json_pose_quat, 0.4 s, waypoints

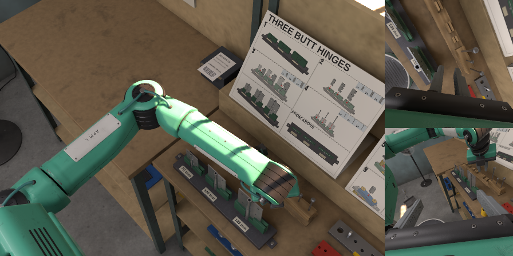R 374 -252 315, 22 90 -38, 96 -26 -5, 110. L 610 -30 174, 30 17 -94, 80 -58 15, 21. Base. Camera 174 -311 1227, 32 46 -83, 77 -64 -5
{"right": {"position": [0.374, -0.252, 0.315], "rotation": [0.353, -0.668, -0.496, -0.429], "gripper": 0.110}, "left": {"position": [0.610, -0.030, 0.174], "rotation": [0.007, -0.872, -0.456, -0.176], "gripper": 0.021}, "base": [0.000, 0.000, 0.000]}

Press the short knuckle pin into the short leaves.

{"left": {"position": [0.635, -0.049, 0.153], "rotation": [0.005, -0.929, -0.237, -0.283]}}
